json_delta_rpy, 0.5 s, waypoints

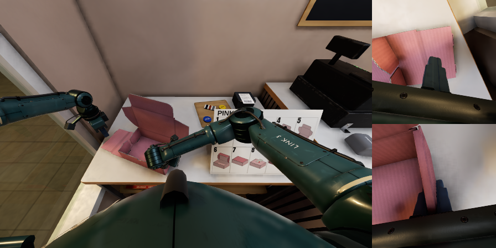R 411 43 23, 47 -19 -86, -41 -91 -2, 10. L 517 368 94, -2 0 -100, 75 66 -2, 0. Base. Head -4 47. Camera 106 -5 576, 69 -4 -73, -6 -100 0

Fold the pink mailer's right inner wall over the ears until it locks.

{"right": {"position": {"x": 0.5, "y": -6.0, "z": -18.7}, "rotation": {"roll": -1.3, "pitch": -1.0, "yaw": 0.2}, "grip": 0.08}, "left": {"position": {"x": 14.2, "y": 27.8, "z": -10.5}, "rotation": {"roll": 0.2, "pitch": 0.2, "yaw": 24.8}}}
